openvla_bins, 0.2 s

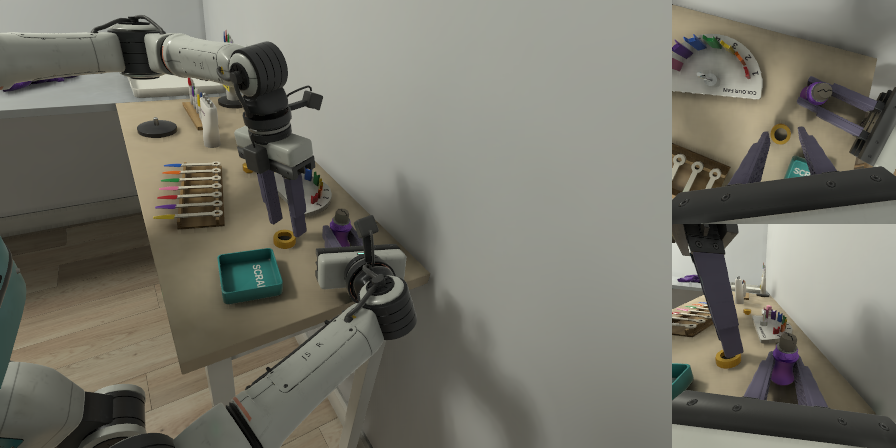R 4 17 693, -23 -33 92, 97 -4 23, 32. L -86 -4 661, 7 79 61, 76 36 -55, 51. Base. Camera 437, 10 -81 -58

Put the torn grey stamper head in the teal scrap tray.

128 128 128 128 128 128 0 137 120 122 140 187 120 102 128 128 128
